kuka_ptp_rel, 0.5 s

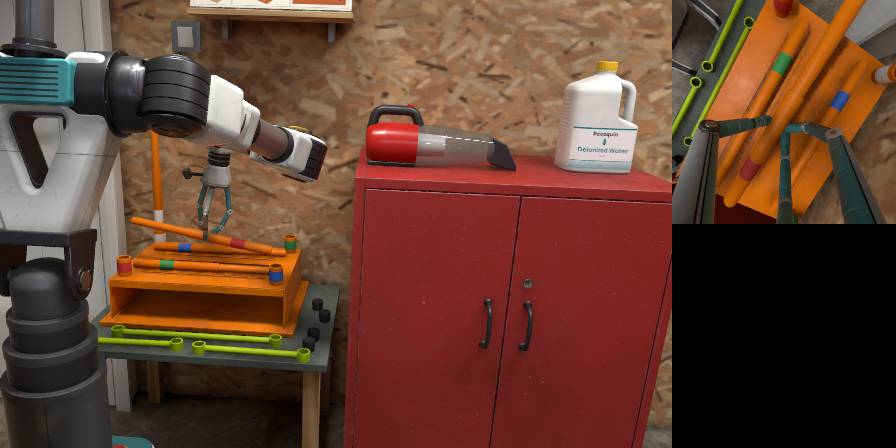R joints 76 29 -72 91 73 -87 57, 677 -75 672, -1 16 -99, 100 1 0, 14, tips 0 -28 198, 3 5 199, -4 5 199. Torso joints 204. Base. Camera -821 -520 1154, 96 6 -28, 7 -100 3

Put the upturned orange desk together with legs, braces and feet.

PTP_REL {A1 -3.91, A2 4.61, A3 9.92, A4 5.43, A5 11.82, A6 7.75, A7 -4.07}
GRIP(46.1)
SET_index({index_x 1.9, index_y -1.6, index_z 0.9})
SET_middle({middle_x -1.8, middle_y -1.8, middle_z 1.0})
